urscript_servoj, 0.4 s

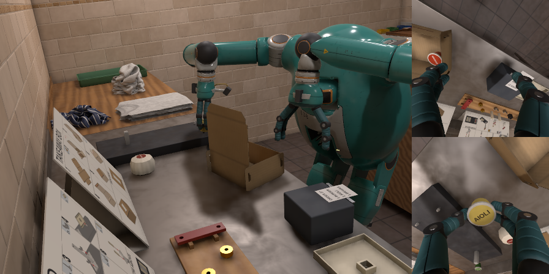R joints 92 65 -56 112 89 -102 24, 468 -198 124, 8 -8 -99, 72 69 0, 35, tips 0 -26 145, 12 26 146, -12 26 147. L joints 96 71 -56 125 92 -98 -3, 429 185 153, 17 4 -98, -19 98 0, 116, tips 0 67 145, 12 -66 146, -12 -66 146. Torso joints 440. Base. Camera 1151 813 542, -52 -77 -36, -81 59 -10
servoj([1.6079, 1.1294, -0.9810, 1.9548, 1.5531, -1.7800, 0.4120]) # right
rq_move(184) # right
set_thumb([0.000, -0.026, 0.145]) # right
set_index([0.012, 0.026, 0.146]) # right
set_middle([-0.012, 0.026, 0.147]) # right
servoj([1.6830, 1.2313, -0.9859, 2.1745, 1.6108, -1.7057, -0.0498]) # left
rq_move(21) # left
set_thumb([0.000, 0.067, 0.145]) # left
set_index([0.012, -0.066, 0.146]) # left
set_middle([-0.012, -0.066, 0.146]) # left
set_torso([0.440])
set_base([0.000, 0.000, 0.0000])

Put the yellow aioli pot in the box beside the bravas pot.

servoj([1.6965, 0.9971, -1.0581, 1.9933, 1.5615, -1.7494, 0.3314]) # right
rq_move(214) # right
set_thumb([0.000, -0.014, 0.141]) # right
set_index([0.012, 0.015, 0.144]) # right
set_middle([-0.012, 0.015, 0.144]) # right
servoj([1.6800, 1.2322, -0.9870, 2.1747, 1.6084, -1.7029, -0.0516]) # left
set_thumb([0.000, 0.068, 0.146]) # left
set_index([0.012, -0.065, 0.147]) # left
set_base([0.000, 0.000, -0.0002])
